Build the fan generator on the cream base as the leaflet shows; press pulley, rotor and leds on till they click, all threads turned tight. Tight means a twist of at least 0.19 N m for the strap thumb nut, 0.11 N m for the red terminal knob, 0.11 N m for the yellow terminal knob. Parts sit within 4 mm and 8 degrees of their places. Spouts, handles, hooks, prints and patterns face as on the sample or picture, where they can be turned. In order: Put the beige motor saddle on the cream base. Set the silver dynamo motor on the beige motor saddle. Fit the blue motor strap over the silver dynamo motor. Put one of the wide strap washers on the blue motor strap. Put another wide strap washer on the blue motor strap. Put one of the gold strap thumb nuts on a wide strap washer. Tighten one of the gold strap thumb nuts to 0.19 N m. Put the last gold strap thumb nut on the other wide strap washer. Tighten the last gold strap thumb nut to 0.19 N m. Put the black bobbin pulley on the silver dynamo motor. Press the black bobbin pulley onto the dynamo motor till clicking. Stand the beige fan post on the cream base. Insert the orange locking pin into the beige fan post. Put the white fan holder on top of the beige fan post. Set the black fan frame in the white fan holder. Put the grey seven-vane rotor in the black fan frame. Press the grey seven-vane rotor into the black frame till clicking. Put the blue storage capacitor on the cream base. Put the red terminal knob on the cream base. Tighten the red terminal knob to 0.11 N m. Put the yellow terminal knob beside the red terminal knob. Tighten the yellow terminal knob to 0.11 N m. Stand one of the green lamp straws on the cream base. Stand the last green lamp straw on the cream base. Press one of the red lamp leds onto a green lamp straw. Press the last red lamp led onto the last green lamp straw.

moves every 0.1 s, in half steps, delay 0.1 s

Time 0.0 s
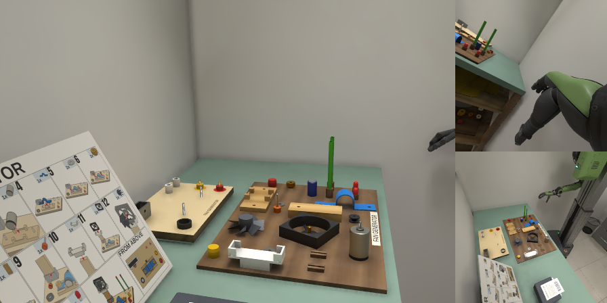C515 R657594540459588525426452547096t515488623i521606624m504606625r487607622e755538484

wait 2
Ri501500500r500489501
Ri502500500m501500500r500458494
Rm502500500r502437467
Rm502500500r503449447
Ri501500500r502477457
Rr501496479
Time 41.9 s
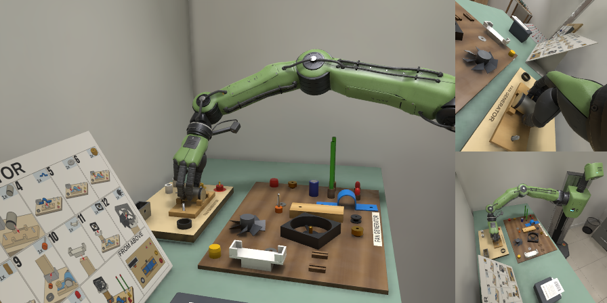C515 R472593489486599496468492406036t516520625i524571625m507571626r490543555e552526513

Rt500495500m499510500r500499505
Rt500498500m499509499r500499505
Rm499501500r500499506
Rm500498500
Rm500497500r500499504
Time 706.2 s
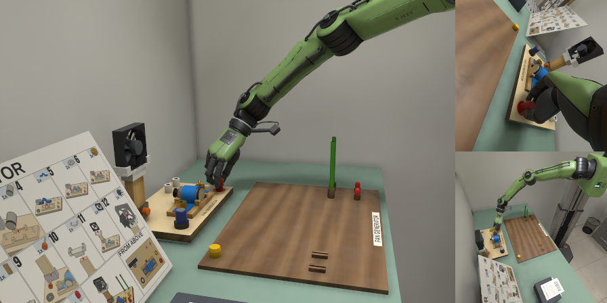C515 R490595515480596519432500427016t515531624i523564625m505562625r490540562e565501509

R496498501480564485500
R496498501478564487500r500501497
R496498501477564491500
R496498501480564495500
R498498502486564498500i499492497r500501498
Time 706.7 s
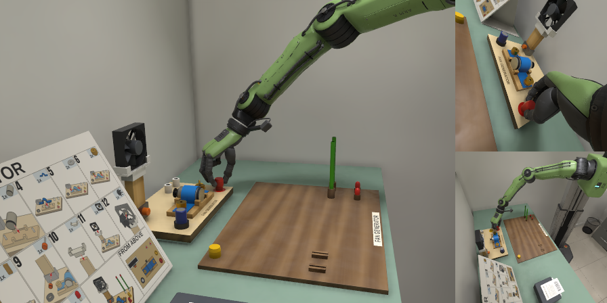C515 R489595515498600505403500475016t515531624i524564625m505561625r490541558e564496509

R500498502484562500500
R500498502478562501500
R502498502475564505500m501493497r500501499
R504498503473562508500
R504500503474556511500
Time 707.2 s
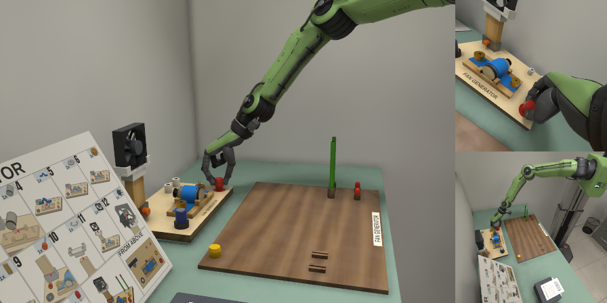C515 R490595515494599486406499535016t513532624i524563625m506562625r490543556e562492509

R504500501478550511500
R502500500482540510500
R502500500487528506500t505515496i498493498m499493498
R500498500492516503500t506517495m499492498
Rt506517494i498492497m499491497
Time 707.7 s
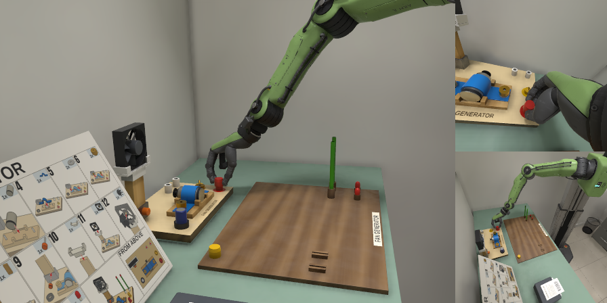C515 R490595515481595477421499562016t513532624i524564625m506562625r490543555e563491510

R498500498500502500500t506516495m500492497
Rt506518494
hold
Rt504514496i499494498m500495498
R500500498t501505499i499498499m500498499
Rt500499500i500501500m500501500
R500500500500498500500t500498500i500502500m500502500
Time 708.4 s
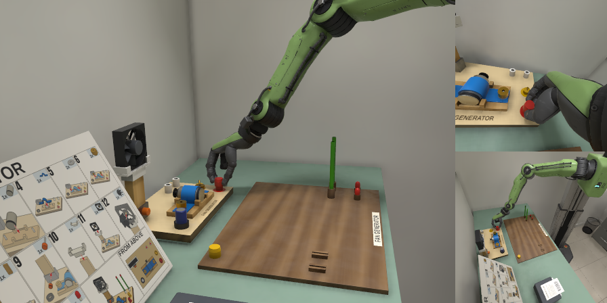C515 R490595515480595477423499563018t513530624i524564625m506562625r490543555e562491509

R500500500500496498500t500496500i500503500m500503500
R500500500505490497500t500496500i500504500m500504500
R498498500507482495500t501494500i500505500m500506500r500498505
R496498497511472493500i500503501r500497506
R496498497515462492500r500497507
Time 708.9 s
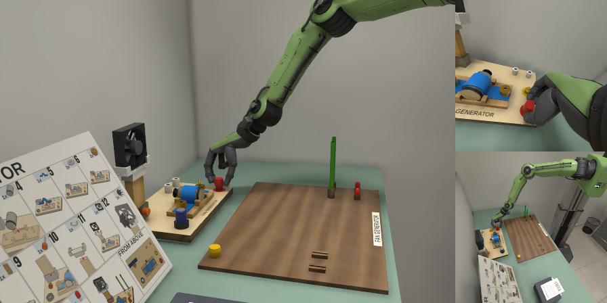C515 R489595515488597480413500550031t514523624i524570625m506569625r490540560e562491509

R498500498519452491500t501500500m500502501r500500506
R498498498523442491500t501500500
R499498496527438494500r500501503
R499498494527436496500
R501500496522436499500
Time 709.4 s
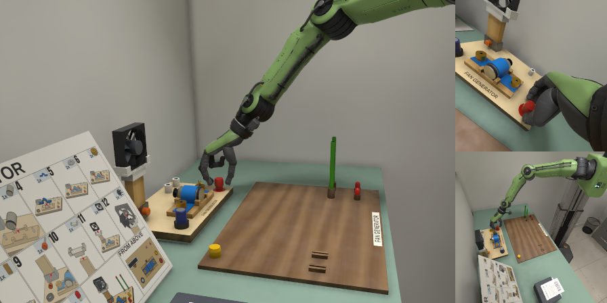C515 R489595515500600498400500506032t515523624i524570626m506571626r490541566e562493509

R500500498516436502500
R502500498518436504500
R503500496519436507500
R503500494521436511500
R505500497520436513500
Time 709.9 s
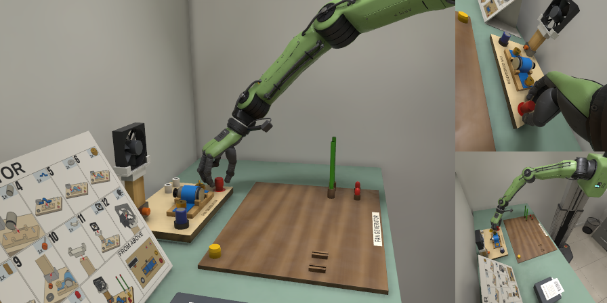C515 R489595515490599514416500446032t515523624i524570626m506571626r490541566e564499509

R506500499522436517500
R506500499520436519500
R508502499517438523500
R506502501517442525500
R506502501513454524500
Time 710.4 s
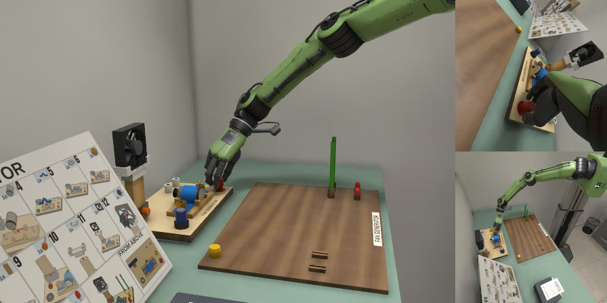C515 R490595515466592518453499412032t515523624i524570626m506571626r490541566e567505509

R506500501511464522500
R506500501508472517500
R504500499506480513500t500504500i500495500m501495500
R502502500503490506500t500505500i500494500m501494500
Rt500505500i500494500m500494500
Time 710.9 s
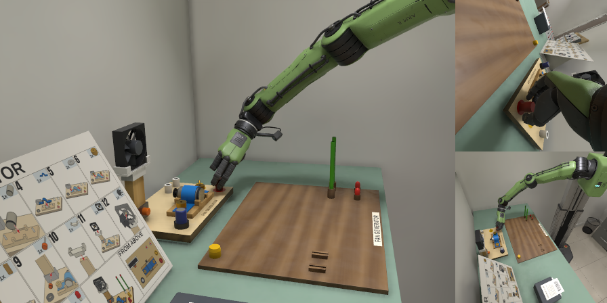C515 R490595515450585514474500404026t515526624i524566626m507567626r490541566e569508508

Rt500505500i500493500m500494500
R498498500498502498500t500504500i500494500m500494500
R498498500497506494500t500500499i500498499m500498499
R498500500497512492500t501507498i499496498m500496498r500500499
R496500501496522487500t501515495i498493497m499493496r500500497
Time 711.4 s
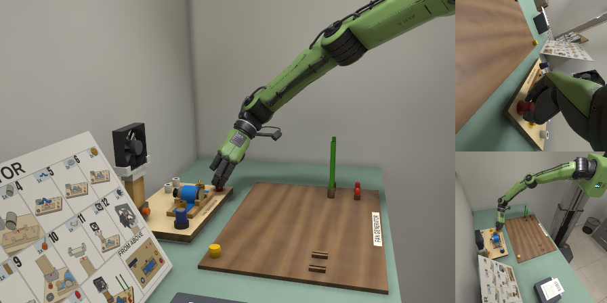C515 R490596515454588515468500405019t515529624i524562625m507563626r490541566e568508508

R496498499492530483500t502519494i498491497m499491496
R496496499489542478500i498491497r500500497
R494496499487550476500t501517495i498490497r500500497
R494496501485558478500
R494496501483560479500r500500497
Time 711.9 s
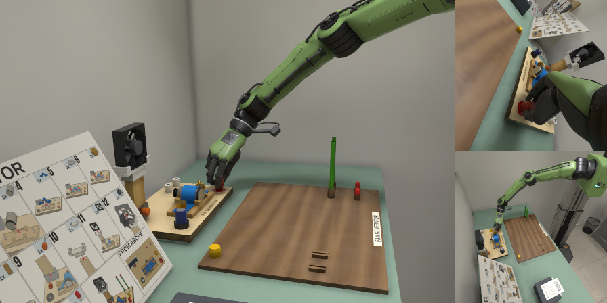C515 R490595515477595519436500423016t516530624i524562625m506562625r490541561e566502509

R496496501480562483500
R495498503480564485500r500501497
R497498504478566487500
R497498504477564491500
R497498504481564493500r500501498
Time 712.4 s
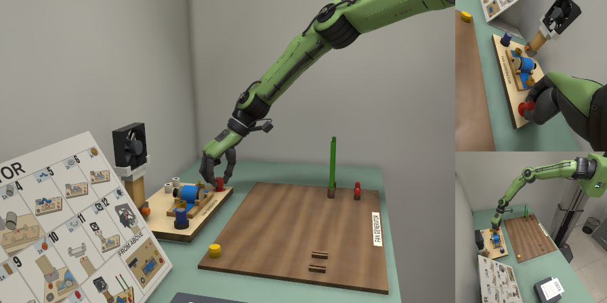C515 R489595515497600507405500469016t515531624i524561626m506562625r490542558e564497509

R499498504484562496500
R501498504482562499500
R501498504477564503500
R503498505473564504500
R503498505473562506500
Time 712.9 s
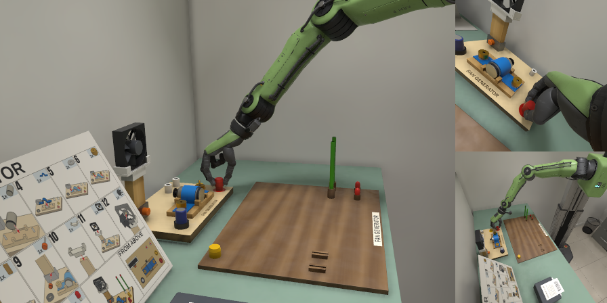C515 R489595515497599490403499525016t515531624i524561626m506562624r490542556e562493509

R505500505475556509500
R506498503478550511500
R506498503482540510500
R504498503487530508500t501515496i499491497m500494499r500501500
R504498503493516505500t501517495i499490497m500493498
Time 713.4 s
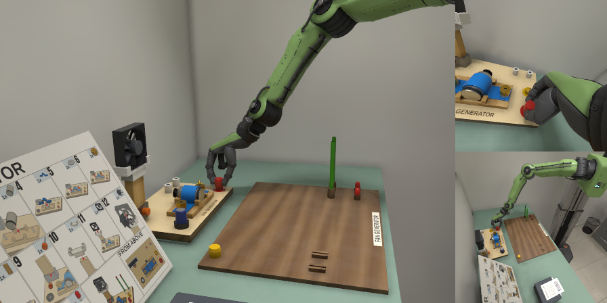C515 R490596515482596477421500561016t514531624i524561626m506562624r490543556e562491509

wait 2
Ri497490496
Rt501512496i498493497m500495498
R500498500t500504499i499497499m500498499
R500498500500498500500t500499500i501501500m500501500
Rt500498500i500502500m500502500
R500500500502496500500t500497500i500503500m500504500
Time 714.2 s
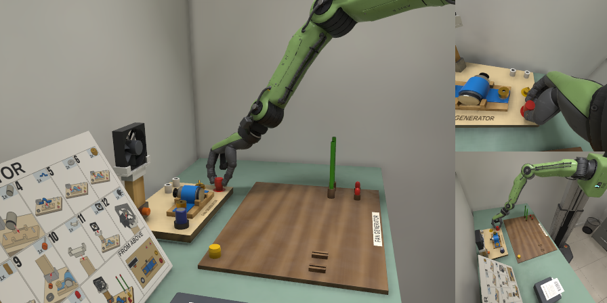C515 R490595515481595477422500563019t514529624i525563626m506563625r490543556e562491509

R500500498505490497500t500496500i500504500m500505500
R498498498507482493500t501494500i499508499m500506500r500498504
R496498497511472491500t501497500i499506499r500499505
R496498497515462492500r500499505
R497500495519452491500i500500501r500499505
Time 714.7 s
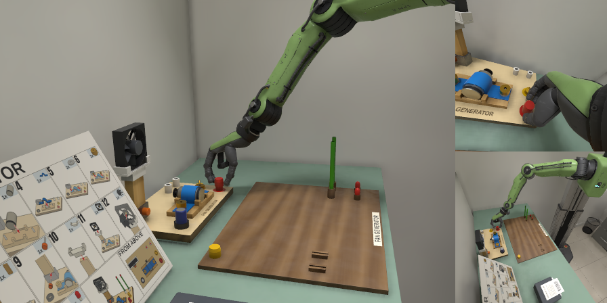C515 R490595515488597480413500550032t515523624i524571625m506570625r490542560e562492509

R499500496523444491500i500499500r500499505
R497500495527438492500i500499500r500499504
R499498496527436496500
R499500496522436499500
R501500496516436502500
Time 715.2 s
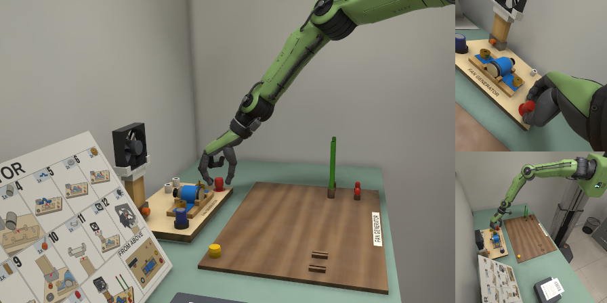C515 R489595515500600501400500494031t515524624i524570625m506570625r490541566e563494509

R502500498516436504500
R505500497519436507500
R505500497523436511500
R505500497522436513500
R504500499520436515500
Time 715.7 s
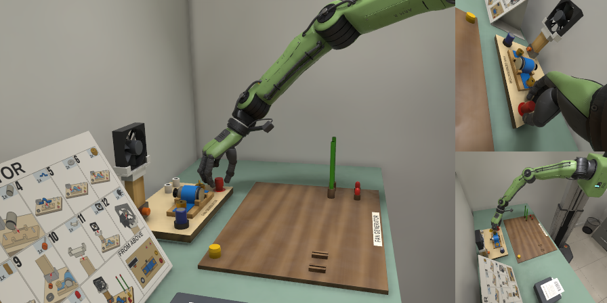C515 R490595515488598516419500441031t515524624i524570625m506570625r490541566e565499509

R506502499520436519500
R506502499519438523500
R506500499517442525500
R506502501513452522500
R506500501509464519500
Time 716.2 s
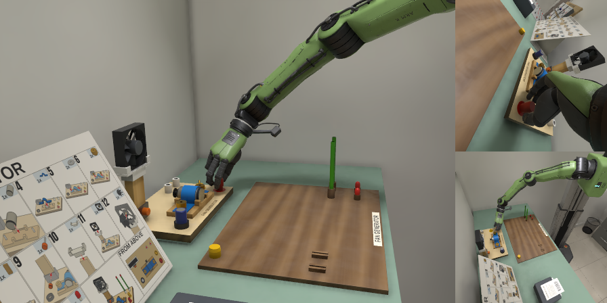C515 R490595515461590517460500408031t515524624i524570625m506570625r490541566e567506509

R504500501508474517500
R502500500504480515500t500503500i500496500m500497500
Rt500504500m500496500
R502500500t500504500i500496500
R500498500500500498500t500504500i500496500m500496500
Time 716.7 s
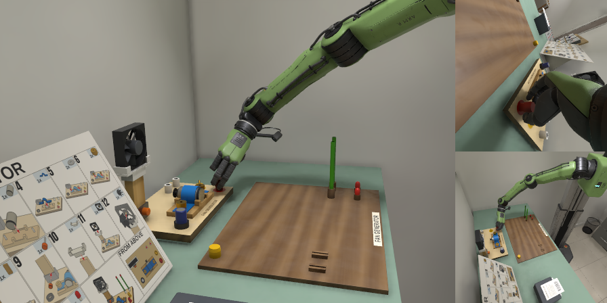C515 R490596515450585514473500404025t515527624i524567625m506567625r490541566e569509508

R500500500500502498500t500503500i500496500m501496500
R498500500499506496500t500501500i500495500
R498498500497512492500t500499500i500495500m500499500
R496498499496520485500t501504499i499499499
R496498499493530481500t501512497i499496498m499496498r500500498
